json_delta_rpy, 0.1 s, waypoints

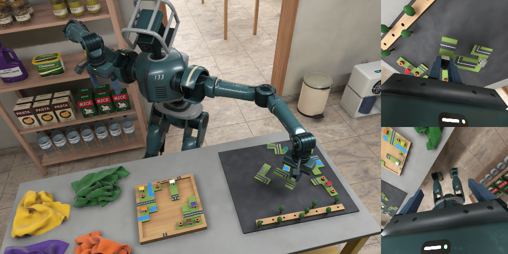R 350 -42 405, 0 0 -100, 0 -100 0, 110. L 214 755 101, 0 0 -100, -16 -99 0, 17. Base. Camera 1008 798 1090, -60 -40 -69, -49 87 -8

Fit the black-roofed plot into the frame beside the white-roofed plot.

{"right": {"position": {"x": 0.3, "y": 0.0, "z": 0.4}}, "left": {"position": {"x": 44.9, "y": -64.4, "z": 1.3}, "rotation": {"roll": -0.4, "pitch": 0.0, "yaw": -2.6}, "grip": 0.00}, "base": {"forward": -0.2, "left": 0.0, "turn_left": 0.1}}
